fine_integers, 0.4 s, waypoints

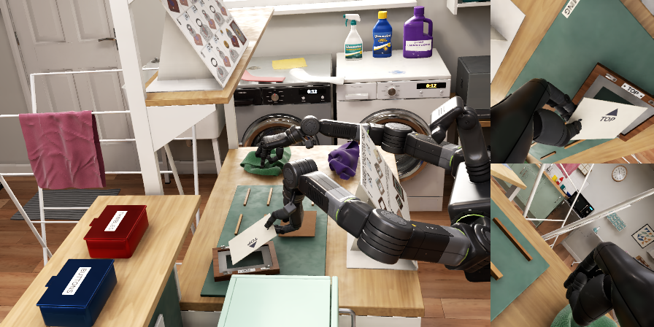R 835 -191 70, 45 14 -88, 72 52 45, 0, tips 22 44 81, 17 48 125, 6 43 75, -10 40 66, -23 39 60. L 617 268 122, 84 -4 -54, 53 28 80, 0, tips 15 -40 123, 23 -52 125, 6 -51 125, -10 -43 56, -22 -42 51. Base. Camera 52 1511 975, 41 -81 -43, -91 -41 -9
83523,-19062,7041,12987,24338,4928,0,2152,4381,8069,1716,4787,12456,571,4336,7490,-986,3988,6586,-2260,3895,5967,61733,26765,12198,13513,17696,6917,0,1512,-4050,12332,2328,-5175,12521,619,-5145,12467,-994,-4289,5609,-2195,-4196,5059,0,0,0

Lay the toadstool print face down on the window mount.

83531,-19060,7036,12990,24342,4933,0,2164,4417,8065,1671,4763,12453,571,4336,7481,-967,4008,6638,-2211,3850,5998,61079,26206,9628,13678,17472,6970,0,1712,-5356,11925,2147,-4406,12212,512,-4546,12131,-1015,-4227,5597,-2142,-4159,5070,17,-15,4
